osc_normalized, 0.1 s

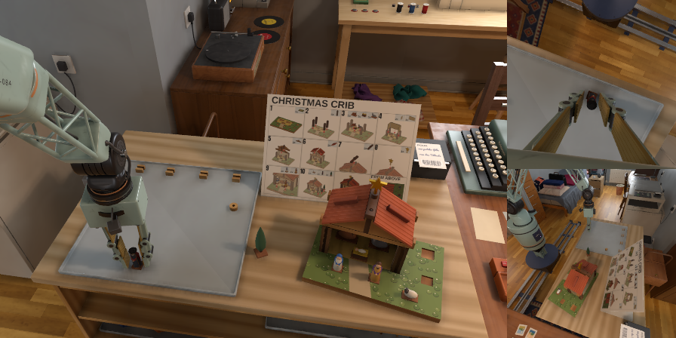R 741 124 42, 0 0 -100, -23 97 0, 40. Base. Camera 185 -286 888, 73 13 -67, 16 -99 -2

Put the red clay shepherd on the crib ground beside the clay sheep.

[0.000, 0.000, -0.008, 0.000, 0.000, 0.000, 0.55, 0.000, 0.000, 0.000]
